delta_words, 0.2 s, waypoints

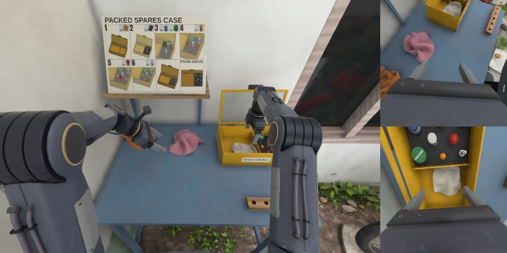R 304 560 577, 1 100 0, 0 0 -100, 98. L -122 491 457, 60 77 22, 35 0 -94, 79. Base. Head 0 41. Camera 697, 0 66 75, 100 0 0

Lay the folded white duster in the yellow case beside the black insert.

R right 0 tipaway 0 open 3 L right 0 B500500500
